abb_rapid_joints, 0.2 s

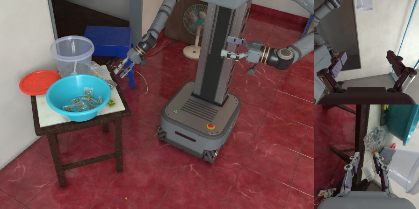R joints -37 18 100 -38 -31 -16, 342 -386 551, 64 -38 -67, 58 -33 75, 40. L joints -27 66 119 155 -55 75, 367 145 912, 15 -99 0, 99 15 0, 106. Torso joints 598. Camera 1461 429 1538, -67 -34 -66, -50 86 6
T_ROB_R: MoveAbsJ [-37.3,17.9,100.2,-38.0,-31.0,-16.3], vmax, fine, tool0;
T_ROB_R: g_MoveTo 39.6;
T_ROB_L: MoveAbsJ [-26.6,65.7,118.8,155.3,-55.4,74.7], vmax, fine, tool0;
T_ROB_L: g_MoveTo 106.0;
Set_torso [598.2];

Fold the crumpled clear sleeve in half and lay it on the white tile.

T_ROB_R: MoveAbsJ [-40.8,17.8,104.5,-38.8,-32.3,-15.8], vmax, fine, tool0;
T_ROB_L: MoveAbsJ [-26.4,65.5,118.8,155.0,-55.5,74.9], vmax, fine, tool0;
